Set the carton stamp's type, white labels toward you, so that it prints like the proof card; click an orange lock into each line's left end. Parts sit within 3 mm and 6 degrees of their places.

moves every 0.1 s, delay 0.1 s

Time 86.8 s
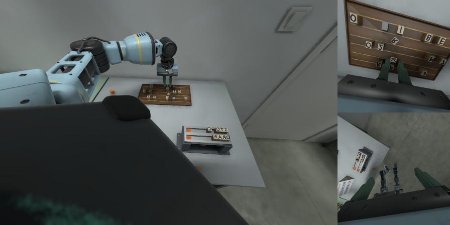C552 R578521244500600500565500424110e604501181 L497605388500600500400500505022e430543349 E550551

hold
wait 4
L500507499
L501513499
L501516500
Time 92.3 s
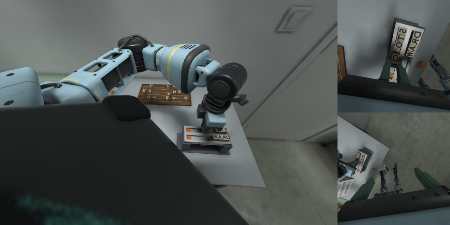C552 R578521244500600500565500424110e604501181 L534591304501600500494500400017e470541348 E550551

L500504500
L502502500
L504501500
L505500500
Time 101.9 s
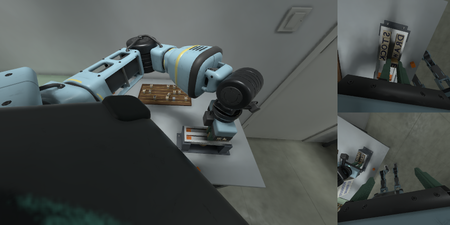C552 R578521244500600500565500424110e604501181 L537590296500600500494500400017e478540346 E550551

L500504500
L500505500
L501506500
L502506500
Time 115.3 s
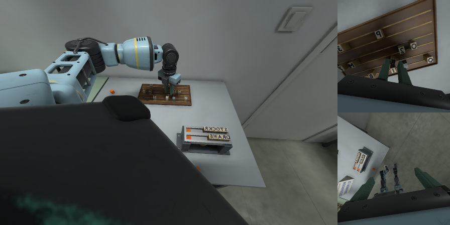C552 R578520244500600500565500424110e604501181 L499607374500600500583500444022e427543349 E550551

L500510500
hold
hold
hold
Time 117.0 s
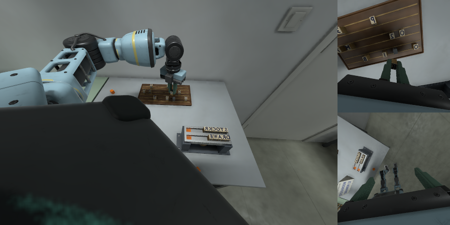C552 R578521244500600500565500424110e604501181 L505595361500600500588500452015e428540349 E550551

L524484441500488500500e525497505
L524485441499487500500e529496505
L522486442499487500500e534496504
L524484442500487500500e542492502
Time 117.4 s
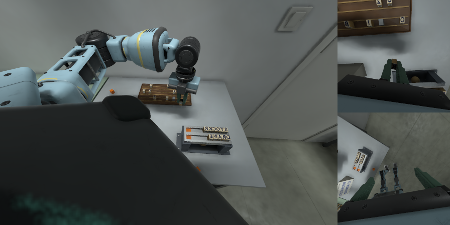C552 R578520244500600500565500424110e604501181 L515588335500600500595500469014e438539351 E550551

L523487442500487500500
L524488442499487500500
L523492444499488500500
L520498452499491500500
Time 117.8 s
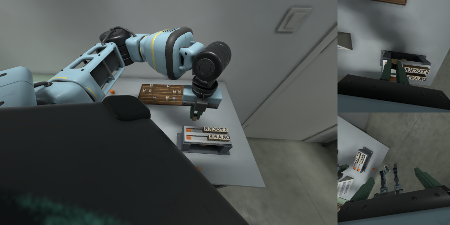C552 R578521244500600500565500424110e604501181 L526583310500600500599500487014e457536351 E550551

L514508464500495500500
L508514479500497500500
L503515491e506505499
L501513499e499503501
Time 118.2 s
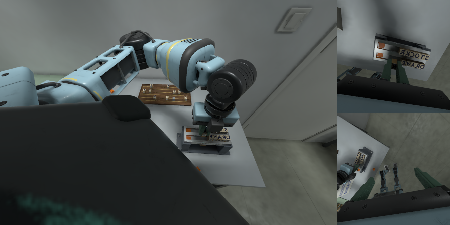C552 R578521244500600500565500424110e604501181 L531586297499600500600501494014e473537347 E550551

L500509501
L500505500
hold
hold
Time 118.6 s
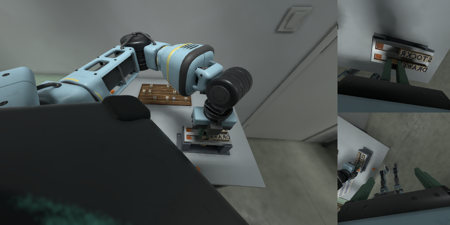C552 R578521244500600500565500424110e604501181 L531590296500600500600500494014e473538347 E550551

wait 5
L500501500
L501502501
L501503501
L501504500
L500505499
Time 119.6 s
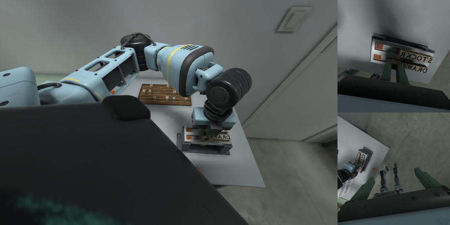C552 R578521244500600500565500424110e604501181 L531590297500600500600500494014e473539347 E550551

L500505500
L500505500
L500505500
L500504500
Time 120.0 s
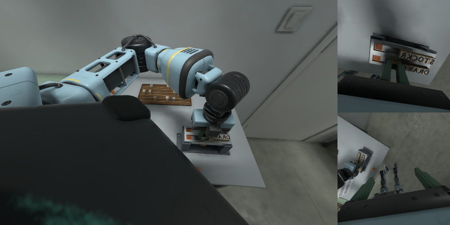C552 R578521244500600500565500424110e604501181 L532592297499600500600501494014e473540347 E550551

hold
hold
hold
L500500500499500500510
L500500500499500500505
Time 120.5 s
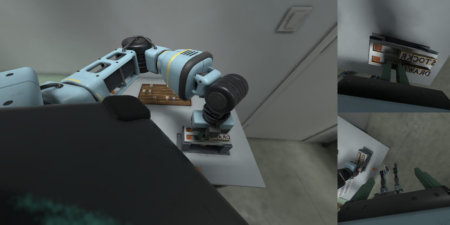C552 R578521244500600500565500424110e604501181 L532593297500600500600500494014e473541347 E550551

hold
hold
L500496500
L500490500
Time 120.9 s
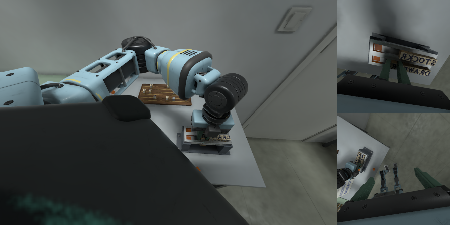C552 R578521244500600500565500424110e604501181 L532593297500600499600500494019e473541347 E550551

L499483504501501499500
L498479512501503500500
L495484526500511500500
L492495543499522500500
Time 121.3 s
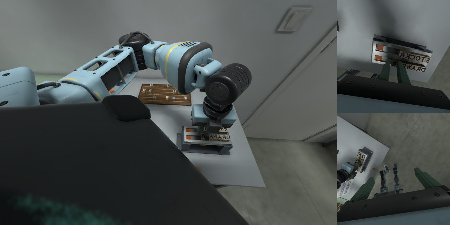C552 R578521244500600500565500424110e604501181 L531587299500600500600500492019e471538348 E550551

L489505555500529500500
L488509560500534500500e459503506
L488511560500536500500e465502503
L488511560501536500500e470503501
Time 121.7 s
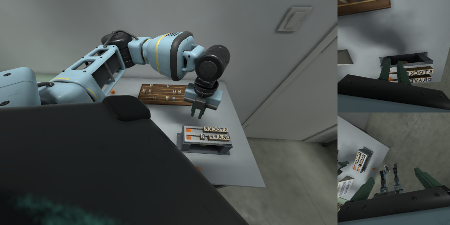C552 R578521244500600500565500424110e604501181 L527587320500600499589500454019e456538351 E550551

L488512560501536500500e475503500
L489511560500536500500
L489512560500536500500
L489512559501536500500
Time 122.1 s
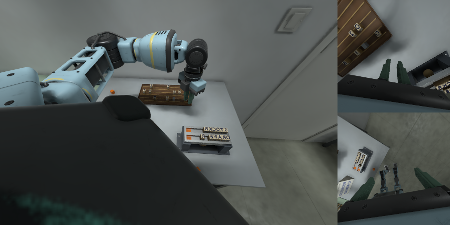C552 R578521244500600500565500424110e604501181 L521593347500600499554500416019e444540351 E550551

L489512559501536500500
L490513551501530500500
L493514541501521500500
L496514528500512500500
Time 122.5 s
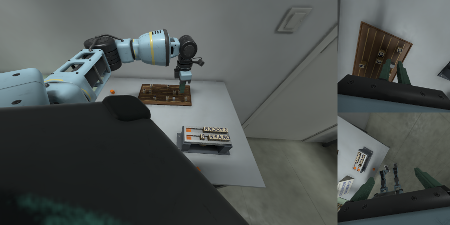C552 R578521244500600500565500424110e604501181 L516598371500600500507500400019e442542351 E550551

L498514515500506500500e503501500
L500511507
L501507502
L500504500
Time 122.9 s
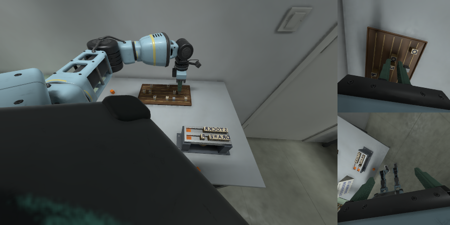C552 R578521244500600500565500424110e604501181 L515604380500600500495499400019e443543351 E550551

hold
L500500500
hold
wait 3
L500500500500500500507
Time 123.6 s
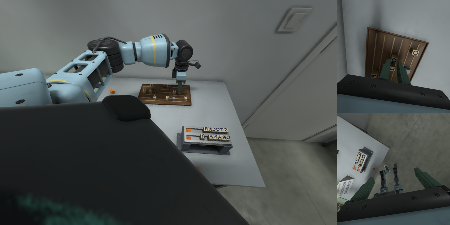C552 R578521244500600500565500424110e604501181 L515605380500600500495500400019e443544351 E550551

hold
hold
hold
L500503500
L500509500
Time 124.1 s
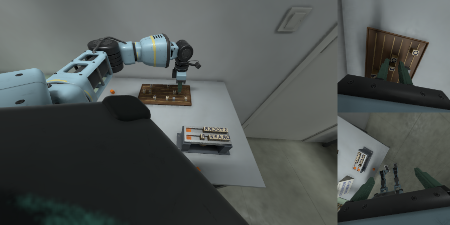C552 R578521244500600500565500424110e604501181 L515605380500600500495500400026e443544351 E550551

L500514500
L500516500
L500514500
L500507500
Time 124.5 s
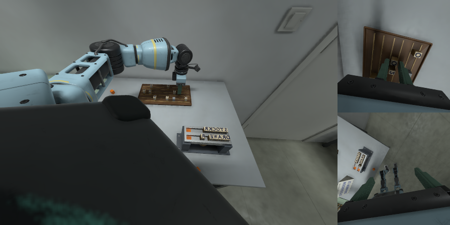C552 R578521244500600500565500424110e604501181 L515610380500600500495500400026e444546351 E550551

hold
hold
L500500500500500499474
hold
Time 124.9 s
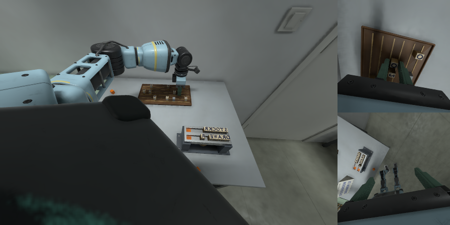C552 R578521244500600500565500424110e604501181 L515612380500600500495500400025e444546351 E550551

L500500500500500500500
hold
L500498500
L500491500
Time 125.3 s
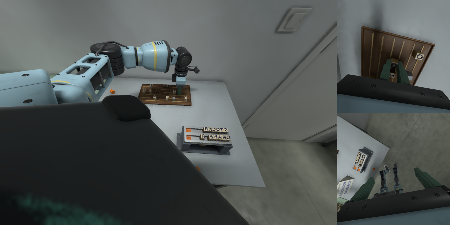C552 R578521244500600500565500424110e604501181 L515612380500600500495500400017e444546351 E550551

L500483499
L501474496
L503470486
L506471468
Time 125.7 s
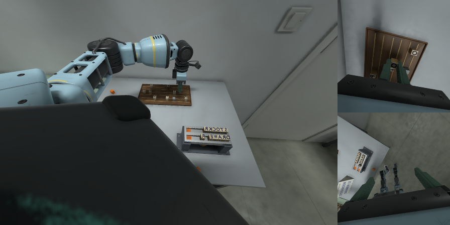C552 R578521244500600500565500424110e604501181 L515602377500600500495500400017e442543351 E550551

L509475451e496490500
L511480440e503490501
L513483435
L513485433499501501500
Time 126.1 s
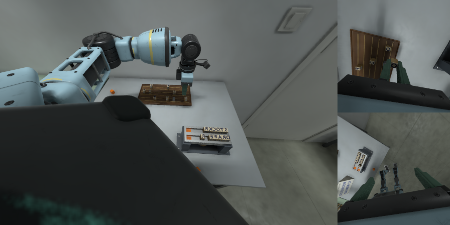C552 R578521244500600500565500424110e604501181 L519593357500600501495501400017e441539351 E550551

L514483433
L513484433e526493500
L513484434e533490498
L513486437
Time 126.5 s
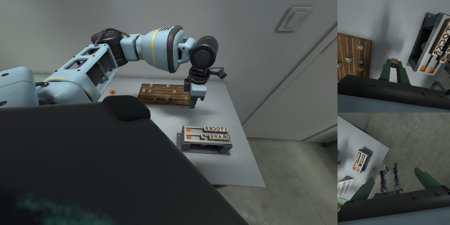C552 R578521244500600500565500424110e604501181 L525586328500600500495500400017e450538351 E550551

L511491444
L508501457
L505510473
L503515487
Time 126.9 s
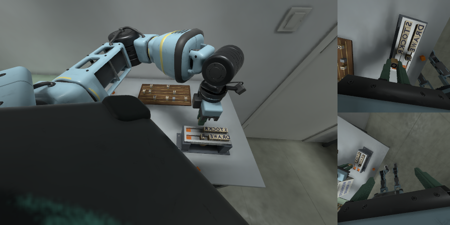C552 R578521244500600500565500424110e604501181 L530584307500600500495500400017e464536350 E550551

L501514496500501499500
L500511500
L500507501500500500500
hold
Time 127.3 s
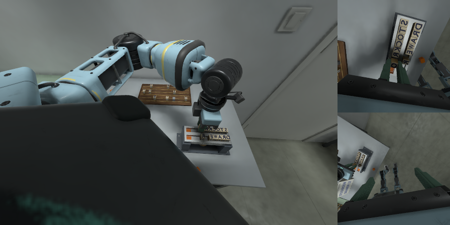C552 R578521244500600500565500424110e604501181 L530589305500600500494500400017e467539349 E550551

hold
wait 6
L501501499
L501502499
L500504499
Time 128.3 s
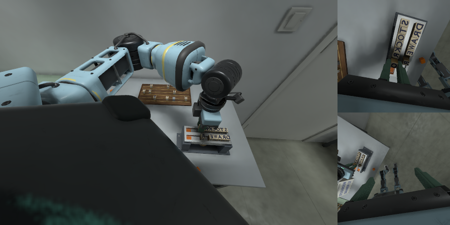C552 R578521244500600500565500424110e604501181 L530590305500600500494500400017e467539349 E550551

L500505500
L501506500
L503505500
L503505500
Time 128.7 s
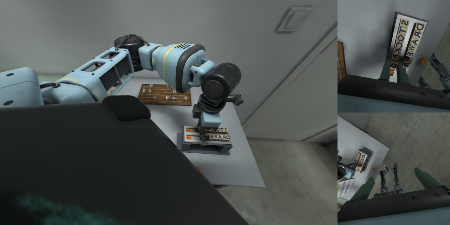C552 R578521244500600500565500424110e604501181 L531592304500600500494500400017e467541349 E550551

L502504500
hold
L501501500
hold
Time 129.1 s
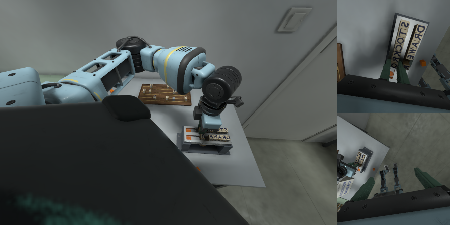C552 R578521244500600500565500424110e604501181 L532593304500600500494500400017e468541349 E550551

L500500500
hold
L500500500500500500510
L500500500500500500505
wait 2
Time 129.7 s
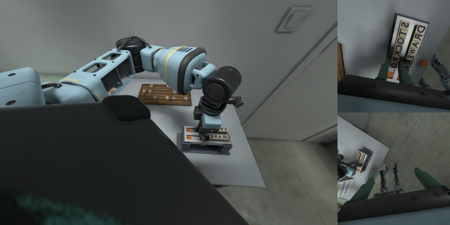C552 R578521244500600500565500424110e604501181 L532594304500600500494500400026e468541349 E550551

L500497500
L500491500
L499485503
L496482510e492488502
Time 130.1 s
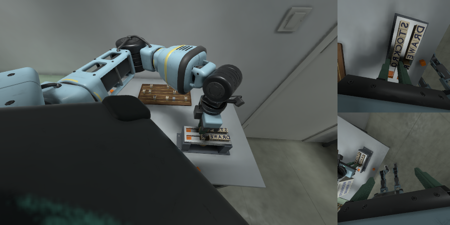C552 R578521244500600500565500424110e604501181 L532592304500600500494500400022e468541349 E550551

L491486522e479490505
L484496538e466497506
L479506550e455503506
L477513557e452505504
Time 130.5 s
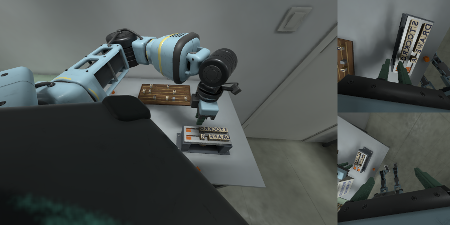C552 R578521244500600500565500424110e604501181 L528586314500600500494500400022e459537351 E550551

L476515559
L475516559
L476515560
L476516558
